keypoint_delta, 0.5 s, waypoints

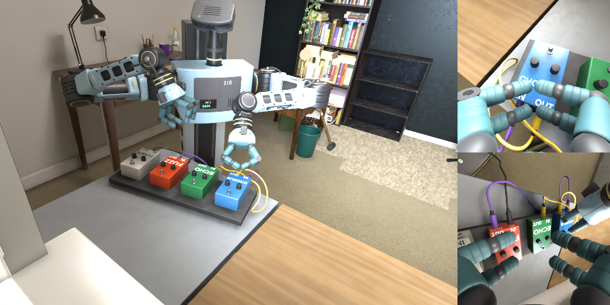R -115 402 847, 45 86 -22, 80 -50 -33, 39, tips 19 -28 112, 19 28 112, -19 28 112, -19 -28 112. L 64 496 735, -3 74 -67, -100 0 4, 1, tips 19 8 109, 19 -9 109, -19 -10 109, -19 11 109. Base. Camera 1324, 3 50 86, 100 -6 0

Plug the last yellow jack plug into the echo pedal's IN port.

R492490507494504500502500498t500500500i500500500m500500500r500499500 L499529498498498497489498496t500495499i500506498m500506498r500494498 B500500500
